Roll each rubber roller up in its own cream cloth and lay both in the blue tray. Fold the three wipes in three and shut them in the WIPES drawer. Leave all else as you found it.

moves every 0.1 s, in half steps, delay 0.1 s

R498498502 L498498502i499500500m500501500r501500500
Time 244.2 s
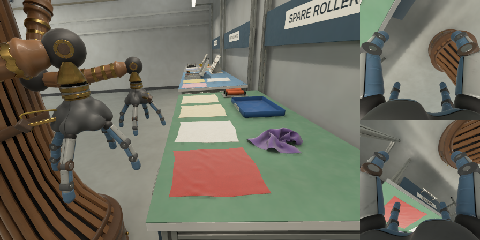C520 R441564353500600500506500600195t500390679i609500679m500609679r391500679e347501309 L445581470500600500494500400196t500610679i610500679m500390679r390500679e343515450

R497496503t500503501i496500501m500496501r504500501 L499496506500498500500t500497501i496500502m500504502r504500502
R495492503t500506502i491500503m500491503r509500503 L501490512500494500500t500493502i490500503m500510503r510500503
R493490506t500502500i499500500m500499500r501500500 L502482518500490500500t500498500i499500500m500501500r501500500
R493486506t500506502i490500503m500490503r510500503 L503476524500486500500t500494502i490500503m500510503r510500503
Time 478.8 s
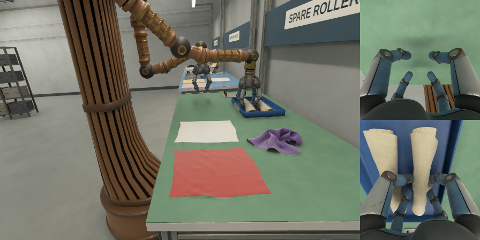C520 R599583533500600500432500573047t500466679i535507679m504533678r468495678e499494511 L534565592500600500567500426070t500545679i544500679m500455679r456500679e434527596

hold
R496504498
hold
R498496498
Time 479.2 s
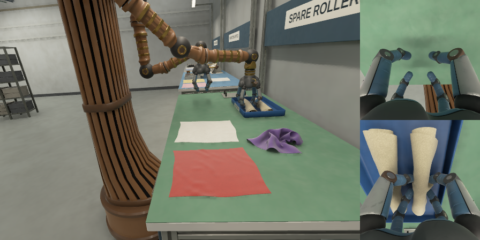C520 R599583533500600500432500573047t500466679i535507679m504533678r468495678e499494511 L534565592500600500567500426070t500545679i544500679m500455679r456500679e434527596

hold
hold
hold
hold
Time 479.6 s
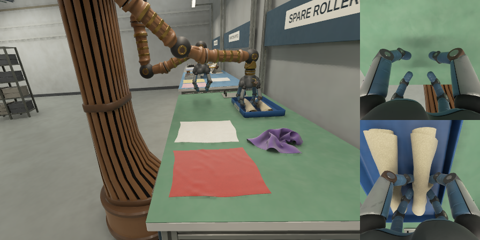C520 R599583533499600500432500573047t500466679i535507679m504533678r468495678e499494511 L534565592500600500567500426070t500545679i544500679m500455679r456500679e434527596

hold
hold
R498500498t500512495i481493492m496485493r515504494
Rt500506497i489493496m496492496r507504497
R498498498t500498499i499493499m496502499r497504500
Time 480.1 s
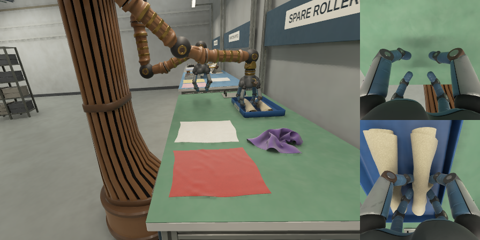C520 R599583533500600500432500573047t500466679i535507679m504533678r468494678e499494511 L534565592500600500567500426070t500545679i544500679m500455679r456500679e434527596

Rt500495500i504493500m496506501r493504501
Ri504492500m495506501r493506501
Rt500497500i503493500m496505501r494507501
R496496498t500495500i506494500m497507501r492506501
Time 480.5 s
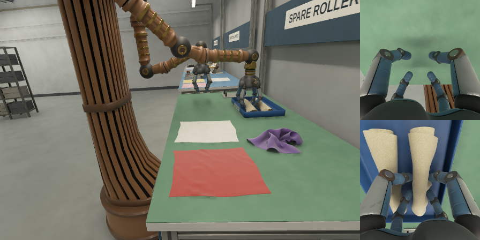C520 R599583533499600500432500573058t500461679i539502679m500538679r462497679e499493511 L534565592500600500567500426070t500545679i544500679m500455679r456500679e434527596

Rt500494500i506495499m498507500r493505500
R498494498t500495500i507497499m500506500r493504500
R498492498t500497500i506499499r493502499
R498492498i502502501m502501500r497499500
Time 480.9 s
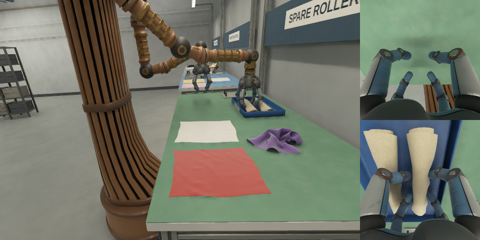C520 R599582533500600500432500573071t500455679i546497678m499546679r454503679e498494511 L534565592500600500567500426070t500545679i544500679m500455679r456500679e434527596

Ri500503501m501500500r501497500
Ri498503501r503497500
hold
hold
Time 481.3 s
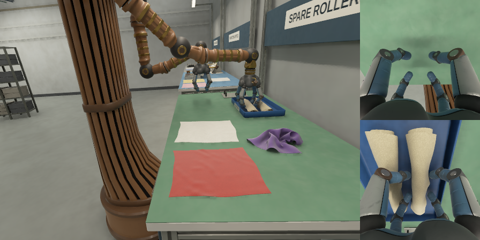C520 R599582533500600500432500573072t500454679i547500679m500546679r453501679e498494511 L534565592500600500567500426070t500545679i544500679m500455679r456500679e434527596

R498486498t500499500i501500500
R496472498t500498500i502500500m500502500r499500500
R496462500
R496458498t500498500i502500500m500502500r498500500
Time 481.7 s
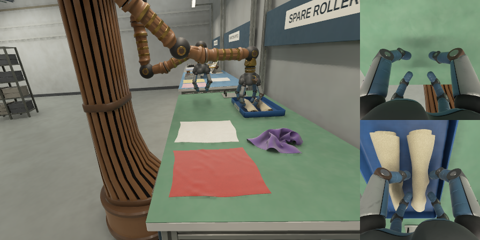C520 R599578533500600500432500573074t500453679i547500679m500547679r453500679e498494511 L534565592500600500567500426070t500545679i544500679m500455679r456500679e434527596

R496458496
R492462492500500500500
R481464483
R468466470
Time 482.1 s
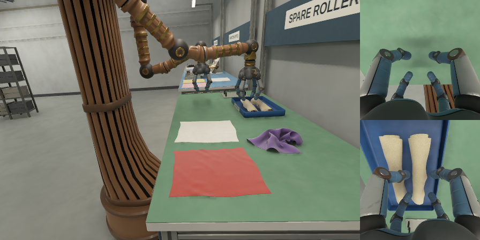C520 R598570532500600500432500573077t500451679i548500679m500548679r452500679e495496511 L534565592500600500567500426070t500545679i544500679m500455679r456500679e434527596

R456470458500502500500
R447474451
R443482449500502502500
R443488449500502502500
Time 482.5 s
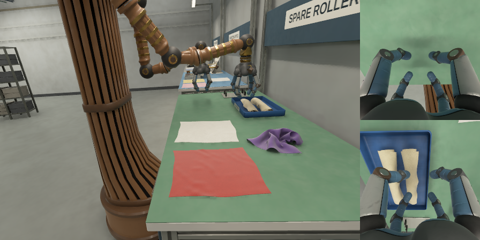C520 R588563523501600500433501574077t500451679i548500679m500548679r452500679e486505508 L534565592500600500567500426070t500545679i544500679m500455679r456500679e434527596

R447494451e461528482
R452498454t500501500i499500500r501500500
R454500456
R454500458i498500500m500498500
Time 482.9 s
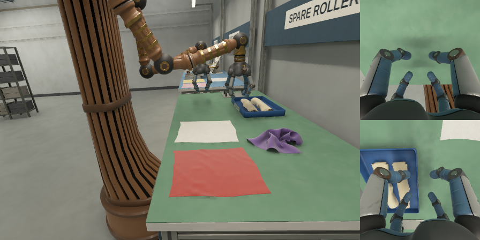C520 R577562513501600500433501574077t500452679i548500679m500548679r452500679e476512503 L534565592500600500567500426070t500545679i544500679m500455679r456500679e434527596

R452500458t500501500i499500500m500499500
R452500456i498500500m500498500r501500500
R452500456t500501500i499500500m500499500
R452500458
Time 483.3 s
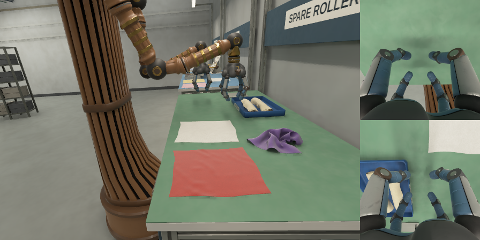C520 R567562504501600500433501574074t500453679i547500679m500547679r453500679e467517497 L534565592500600500567500426070t500545679i544500679m500455679r456500679e434527596

R452500458t500501500r501500500
R452500458i499500500m500499500
R452500458t500501500r501500500
R454500460
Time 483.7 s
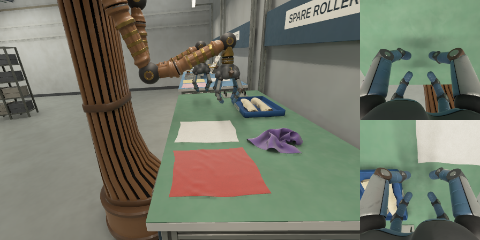C520 R557562495501600500433501574072t500454679i546500679m500546679r454500679e458522491 L534565592500600500567500426070t500545679i544500679m500455679r456500679e434527596

R460500466
R466500470i499500500m500499500
R473500475t500501500r501500500
R477500483
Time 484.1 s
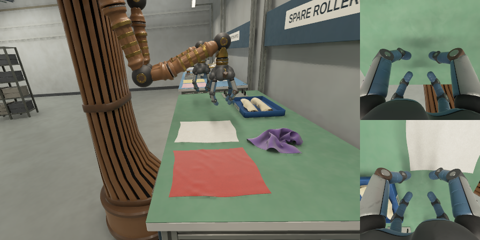C520 R549562487501600500433500574071t500454679i545500679m500545679r454500679e450524486 L534565592500600500567500426070t500545679i544500679m500455679r456500679e434527596

R488498493
hold
hold
R498500500
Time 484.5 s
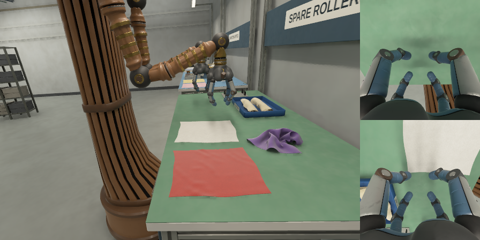C520 R547562486500600500433500574070t500455679i545500679m500545679r455500679e448525484 L534565592500600500567500426070t500545679i544500679m500455679r456500679e434527596

hold
B497496500
B491488500
B484480500
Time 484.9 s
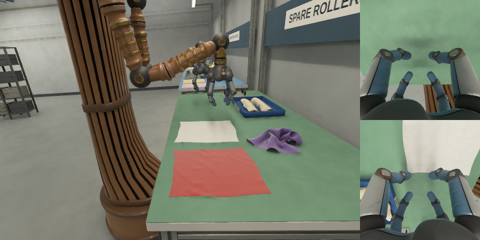C520 R547562485500600500433500574070t500455679i545500679m500545679r455500679e448525484 L533565591500600500567500426070t500545679i544500679m500455679r456500679e434527595

B478473500
B473465500
R496498496 B469459500
B465455500
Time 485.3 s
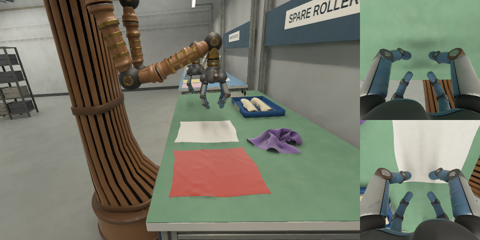C520 R535562472500600500433500574070t500455679i545500679m500545679r455500679e438525472 L522565578500600500567500426070t500545679i544500679m500455679r456500679e424527584

B462451501
B460448501
B459447500
B459448500
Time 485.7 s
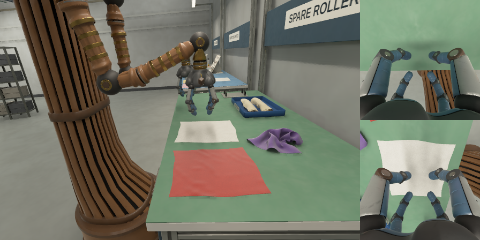C520 R518562451500600500433500574070t500455679i545500679m500545679r455500679e421525452 L504565558500600500567500426070t500545679i544500679m500455679r456500679e407527564

B460449500
B462451500
B465455500
B469461500
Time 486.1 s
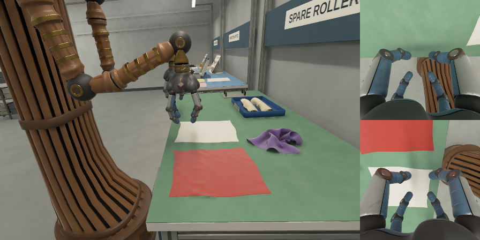C520 R501562432500600500433500574070t500455679i545500679m500545679r455500679e402525431 L487564538500600500567500426070t500545679i544500679m500455679r456500679e388527542

B474467500
B480473500
B485481500
B491489500
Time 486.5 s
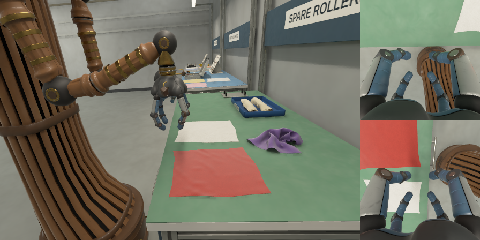C520 R488562416500600500433500574070t500455679i545500679m500545679r455500679e390525416 L474564523500600501567500426070t500545679i544500679m500455679r456500679e376527527

hold
hold
hold
hold
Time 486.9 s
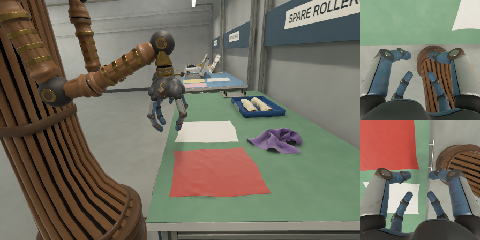C520 R487562415500600500433500574070t500455679i545500679m500545679r455500679e388525413 L473565521500600500567500426070t500545679i544500679m500455679r456500679e374527525

hold
R480500493500500496500t500501500i499500500m500499500r501500500
R463504488500500492500t500503499i495500499m500495499r504500499
R449510483499500488500t500502500i498500500m500497500r502500500
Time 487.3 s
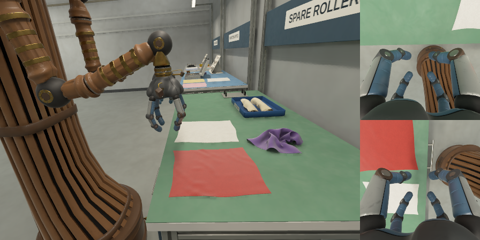C520 R484563414502600500433502574069t500456679i544500679m500544679r455500679e385525412 L473565521500600500567500426070t500545679i544500679m500455679r456500679e373527525

R439516479499500484500t500502499i496500499m500496499r503500499
R433524475499498482500t500506498i492500497m500492497r508500497
R431530473499498480500t500503500i496500500m500496500r504500500
R435534475501500480500t500502501r502500501
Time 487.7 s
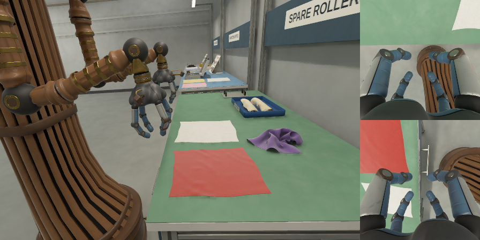C520 R472567410514599499433511574057t500461677i538500677m500538677r461500677e365527401 L473565521500600500567500426070t500545679i544500679m500455679r456500679e374527525

R441538479501500480500t500501502i499500502m500499502r500500502
R447546481499500476500t500503501r503500501
R451554482499500472500t500501500i498500500m500498500r502500500
R455562482498500470500t500506498i491500497m500491497r508500497
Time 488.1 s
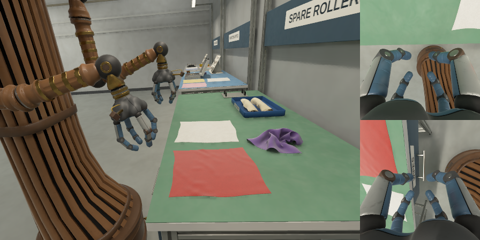C520 R460576405531595498436522573054t500463679i536500679m500536679r463500679e340523387 L473565521500600500567500426070t500545679i544500679m500455679r456500679e374527525

R459570482498500468500t500505500i495500500m500495500r504500500
R465576488498500468500
R474576491500500468500t500502501r501500501
R490572497501498474500t500502499i497500499m500497499r503500499
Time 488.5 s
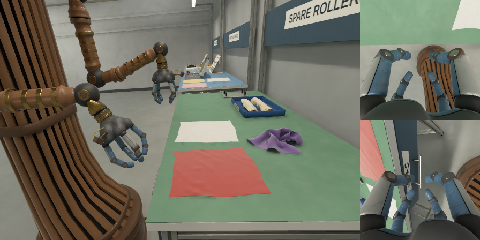C520 R453591402551586497443537573044t500468679i531500679m500531679r467500678e319514379 L473564521500600500567500426070t500545679i544500679m500455679r456500679e374527525

R508566500499498482500t500505498i491500497m500491497r508500497
R526560499499498486500t500501500i501500500m500501500r501500500
R536552498501498488500t500499501i503500501m500503501r499500501
R536540498502500492500r497500502
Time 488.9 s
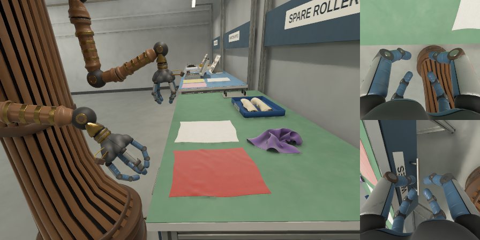C520 R456605401562579498447544573037t500471678i528500678m500528677r471500677e317513380 L473565521500600500567500426070t500545679i544500679m500455679r456500679e374527525

R530528498500500494500i502500501m500502501
R518514499
hold
hold
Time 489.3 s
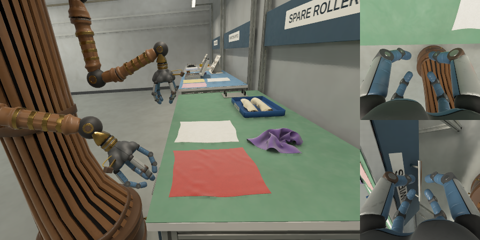C520 R462611401564576498448545573042t500469679i531500679m500531679r469500679e323516382 L473565521500600500567500426070t500545679i544500679m500455679r456500679e374527525

hold
hold
hold
R500500502
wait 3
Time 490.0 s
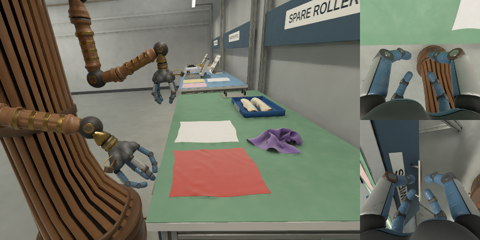C520 R462611401565576498448546573042t500469679i531500679m500531679r469500679e323516382 L473565521500600500567500426070t500545679i544500679m500455679r456500679e374527525

R500500502
R504504502
R506506500
R506508500
R506508502
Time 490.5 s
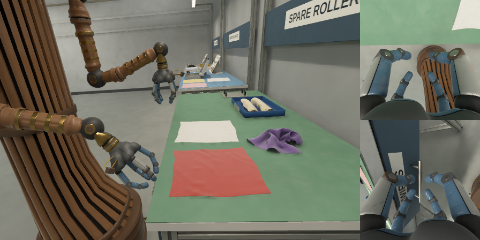C520 R463611401565576498448546573042t500469679i531500679m500531679r469500679e324517382 L473565521500600500567500426070t500545679i544500679m500455679r456500679e374527525

R506506502
R506506500
R504508500
R504508500
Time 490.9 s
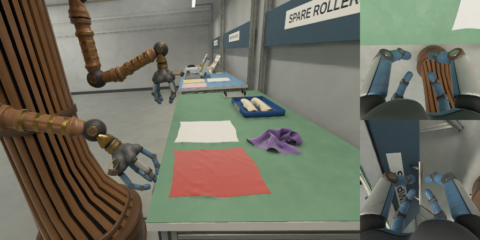C520 R465614401565576498448546573042t500469679i531500679m500531679r469500679e326517383 L473565521500600500567500426070t500545679i544500679m500455679r456500679e374527525

R506506500
R506506502
R506506502
R506508500
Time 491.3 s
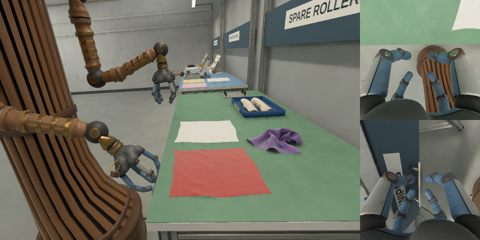C520 R466615401565576498448546573042t500469679i531500679m500531679r469500679e328518384 L473565521500600500567500426070t500545679i544500679m500455679r456500679e374527525

R506508500
R506506500
R506506500
R504508500
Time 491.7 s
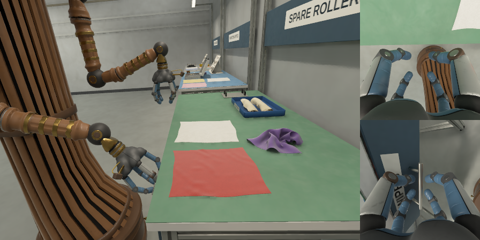C520 R468617401565576498448546573042t500469679i531500679m500531679r469500679e330519384 L473565521500600500567500426070t500545679i544500679m500455679r456500679e374527525

R502504502
R502500502
hold
hold
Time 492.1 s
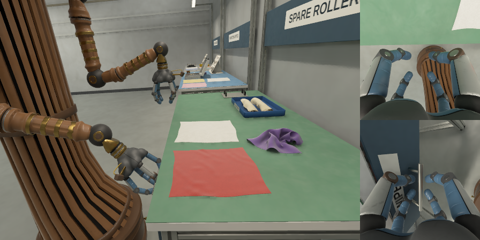C520 R469618401565576498448546573042t500469679i531500679m500531679r469500679e331520385 L473565521500600500567500426070t500545679i544500679m500455679r456500679e374527525

hold
Rt500505500i495500500m500495500r505500500
hold
Rt500505500i495500500m500495500r505500500
Rt500505500i494500500m500494500r505500500
Rt500505500i494500500m500495500r505500500
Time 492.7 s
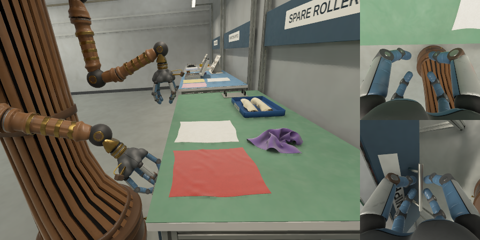C520 R469618401565576498448546573033t500474679i527500679m500527679r473500679e331520385 L473565521500600500567500426070t500545679i544500679m500455679r456500679e374527525

Rt500505500i494500500m500494500r505500500
Rt500505500i494500500m500494500r505500500
Rt500505500i494500500m500494500r505500500
Rt500505500i494500500m500494500r505500500
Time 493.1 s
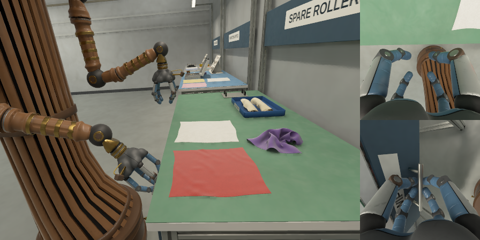C520 R469618401565576498448546573023t500479679i521500679m500522679r478500679e331520385 L473565521500600500567500426070t500545679i544500679m500455679r456500679e374527525

Rt500505500i496500499m500498499r506500500
Rt500505500i499500499r506500500
Rt500500499r506500500
Rt500499499r507500499
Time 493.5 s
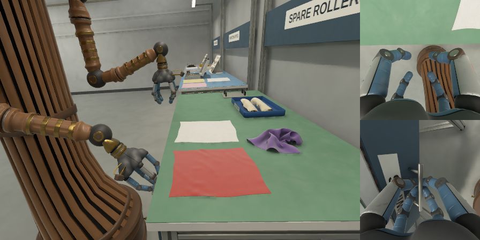C520 R469619401565576498448546573014t500485680i517501680m500518680r484500680e331520385 L473565521500600500567500426070t500545679i544500679m500455679r456500679e374527525

Rt500505497i492499496m499493496r506500496
Rt500514494i481499490m499482490r516500489
R496498500t500520489i472499482m499473483r526500481
Rt500519488i472498481m499472482r528500480
